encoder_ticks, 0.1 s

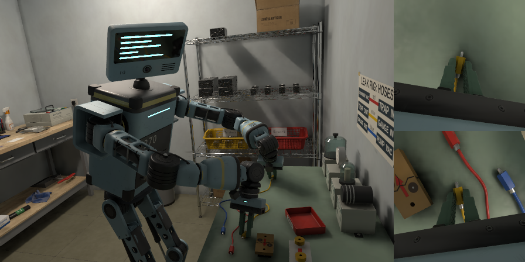R joints 88 19 -90 67 -115 96 146, 551 -200 865, -4 -36 -93, -99 10 0, 14. L joints 85 29 -85 74 -123 98 136, 545 276 865, -2 42 -91, 100 1 -1, 14. Torso joints 483. Base. Camera 839 -1055 1473, -44 86 -26, 90 43 -9
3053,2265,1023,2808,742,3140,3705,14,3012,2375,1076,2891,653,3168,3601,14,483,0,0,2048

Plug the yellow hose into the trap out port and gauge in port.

3052,2266,1023,2807,745,3141,3703,0,3013,2376,1076,2893,654,3170,3602,0,482,0,0,2048
